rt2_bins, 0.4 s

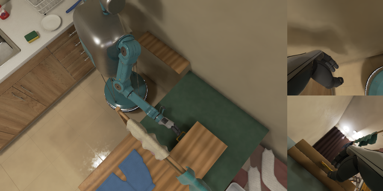R 57 -735 868, 18 -79 -58, 13 -57 81, 21, tips 15 29 125, 21 65 125, 4 65 125. L 163 293 513, -26 -21 -94, -72 -60 34, 30, tips 15 -24 124, 21 -69 125, 4 -69 125. Base. Camera -201 -851 2226, 15 32 -94, 83 -56 -6

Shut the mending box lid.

0 127 136 141 143 131 128 180 128 125 128 128 130 128 128 131 128 128 128 128 128 128 128 175 128 128 128 128 128 128 128 128 128 128 128 128
